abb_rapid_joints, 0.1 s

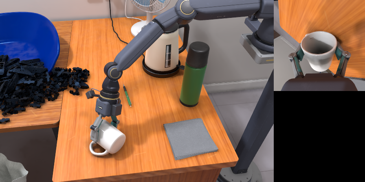R joints 8 88 43 47 -26 38 -123, 727 175 33, 22 42 -88, -67 -58 -45, 78. Camera 678 706 727, -9 -73 -68, -99 12 0
MoveAbsJ [7.8,88.0,42.9,47.0,-26.2,38.1,-123.4], vmax, fine, tool0;
g_MoveTo 78.2;

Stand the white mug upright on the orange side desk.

MoveAbsJ [8.6,85.9,43.0,49.6,-26.1,37.5,-122.9], vmax, fine, tool0;
g_MoveTo 68.6;
